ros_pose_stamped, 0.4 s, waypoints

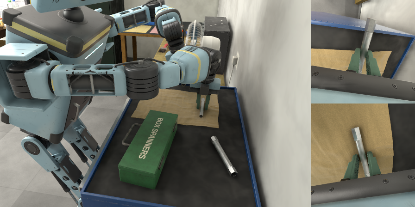R 569 30 13, 0 0 -100, 100 -4 0, 22. L 484 181 71, 32 1 -95, 95 -4 32, 16. Base. Camera 531 -815 545, -15 83 -53, 98 18 0
right_pose: {position: {x: 0.5692, y: 0.0304, z: 0.0134}, orientation: {x: -0.721, y: -0.693, z: -0.003, w: 0.000}}
right_gripper: {position: 0.0216}
left_pose: {position: {x: 0.4838, y: 0.1812, z: 0.0712}, orientation: {x: 0.712, y: 0.683, z: 0.121, w: 0.106}}
left_gripper: {position: 0.0155}
base: {forward: 0.0000, left: 0.0000, turn_left: 0.000}

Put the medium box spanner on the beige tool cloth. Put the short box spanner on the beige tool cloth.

right_pose: {position: {x: 0.5691, y: 0.0299, z: 0.0244}, orientation: {x: -0.721, y: -0.693, z: -0.003, w: 0.000}}
right_gripper: {position: 0.0215}
left_pose: {position: {x: 0.4842, y: 0.1806, z: 0.0710}, orientation: {x: 0.712, y: 0.683, z: 0.121, w: 0.106}}
left_gripper: {position: 0.0000}
base: {forward: -0.0002, left: 0.0000, turn_left: 0.000}
